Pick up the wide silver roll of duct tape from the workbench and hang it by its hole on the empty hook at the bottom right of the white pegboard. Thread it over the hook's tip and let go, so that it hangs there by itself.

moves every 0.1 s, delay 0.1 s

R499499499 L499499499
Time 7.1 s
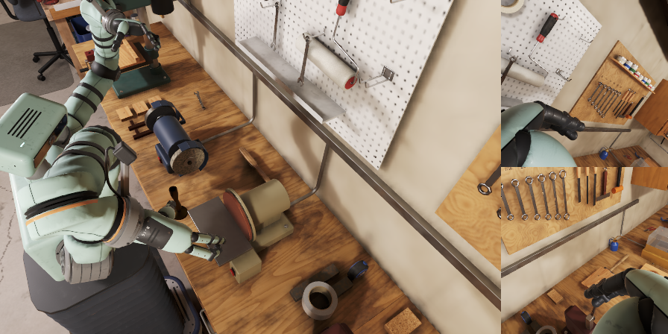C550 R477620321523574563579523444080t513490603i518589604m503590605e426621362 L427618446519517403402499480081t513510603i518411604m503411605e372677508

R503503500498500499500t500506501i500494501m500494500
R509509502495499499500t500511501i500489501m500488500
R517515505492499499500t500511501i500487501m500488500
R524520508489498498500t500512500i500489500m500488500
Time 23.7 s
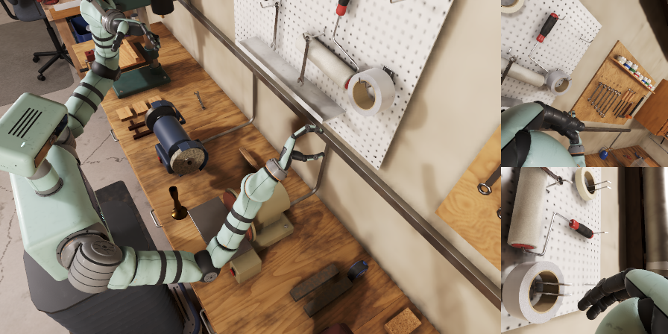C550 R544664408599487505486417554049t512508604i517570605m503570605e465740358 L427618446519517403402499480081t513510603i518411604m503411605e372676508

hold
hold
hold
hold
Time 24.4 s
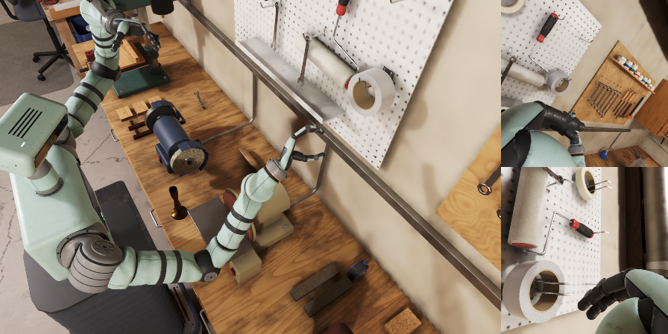C550 R544664408599487505486417554049t513508604i517570605m503570605e465740358 L427618446519517403402499480081t513510603i518411604m503411605e372676508

done
